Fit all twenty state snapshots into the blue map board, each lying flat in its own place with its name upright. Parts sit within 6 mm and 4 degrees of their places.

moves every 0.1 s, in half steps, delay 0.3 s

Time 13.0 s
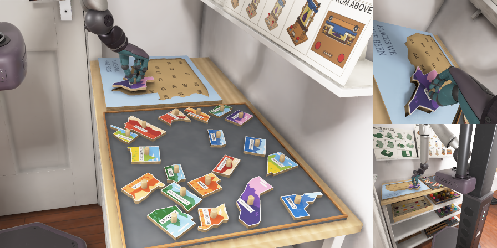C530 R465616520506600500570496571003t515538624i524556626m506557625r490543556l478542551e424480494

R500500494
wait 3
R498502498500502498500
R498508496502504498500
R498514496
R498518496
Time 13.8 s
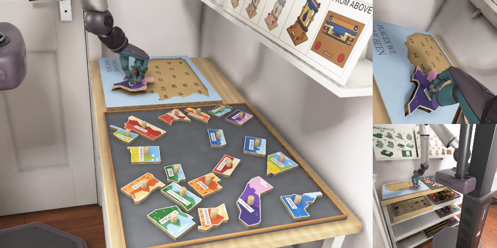C530 R466616520506600500570496571003t515538624i524556626m506557625r490543556l478542551e424481494

R496512498
R494506498
R494500496
R494500496
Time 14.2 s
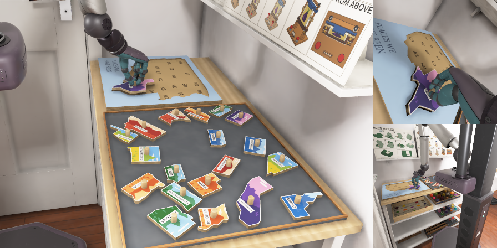C530 R465619519507600501571495570003t515538624i524556626m506557625r490543556l478542551e424483496

R498502496504500502500
R500506496506500504500
R502508494506500504500
hold
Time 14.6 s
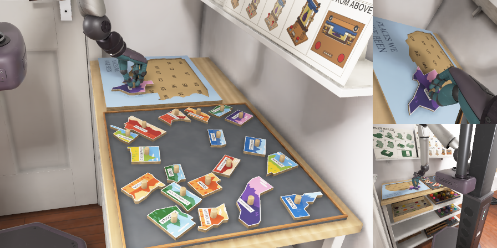C530 R465619519507600501571495570003t515538624i524556626m506557625r490543556l478542551e424484497

R500502498
R498500498502500500500
hold
hold
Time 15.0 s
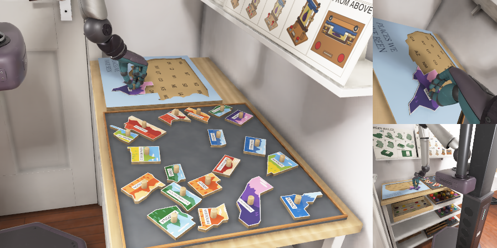C530 R465621519505600504571494570003t515538624i524556626m506557625r490543556l478542551e427485496

Ri499494498m500494497
Rt501507498i499495499m500496498
R500498498t500502499i500498499m500499499
Rt500499500i500501500m500501500
R500496498t500497500i500503500m500503500
R500494498t500495500i500505500m500505500
R500488498t500492500i500508499m500508500r500500503l500498504
R500482496t500494500i499505500m500505500r500499504l500499503
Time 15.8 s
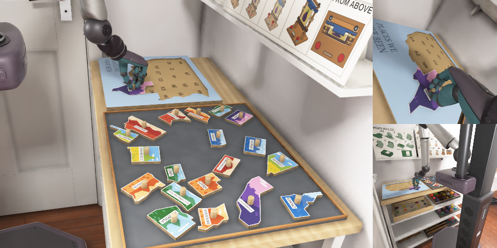C530 R465621519505600504572494570007t515536624i524558626m506558625r490543556l478542551e428485496

R500476494t500497500m500502500r500498507l501498506
R499474488r500499504l501500503
R501478474r499501503l500500503
R502482456r500500502l500500502
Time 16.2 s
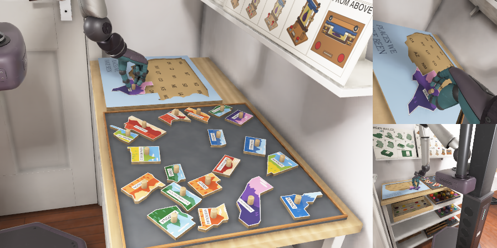C530 R465618519505600504572493570020t515529624i524565626m506565625r490541560l478540555e427483494

R505490432r500500502e523488471
R506494412500498502500e534492464
R507500394r500499501l501500501e546498458
R508500385r500499501e554500449
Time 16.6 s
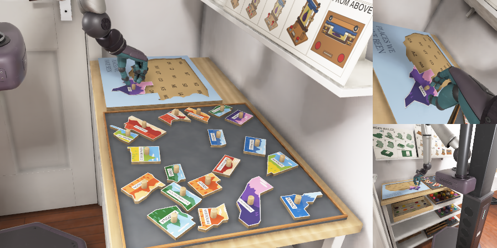C530 R465615512505600504571493570020t515529624i523565626m506565625r490541564l478540558e428479489

R508500381r500499501l500499501
R508498379
R508500379500498500500
R508500381
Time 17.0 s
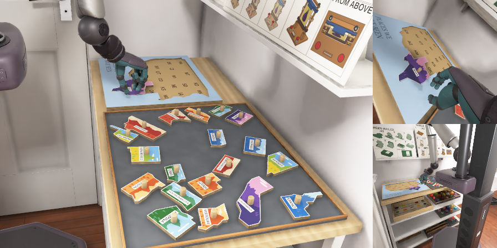C530 R467615496504600504571494570020t515529624i523565626m506565625r490540565l479540559e434479484

R508500385
R507500394
R505500404
R506500414498498502500
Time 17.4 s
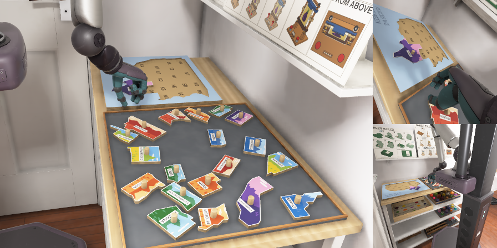C530 R469615473504600504570494571020t515529624i523565626m506565625r490540566l478539560e446480470

R506500424e524510461
R505500434
R503502446
R502506456
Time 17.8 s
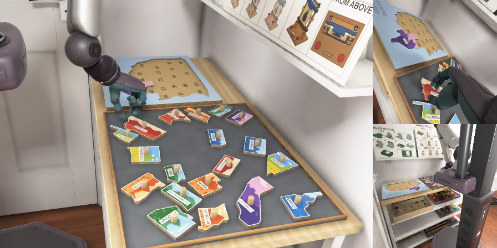C530 R469615459504600504570494571020t515529624i523565626m506565625r490540566l478539560e451482462

R500508466
R501510476
hold
R500504494
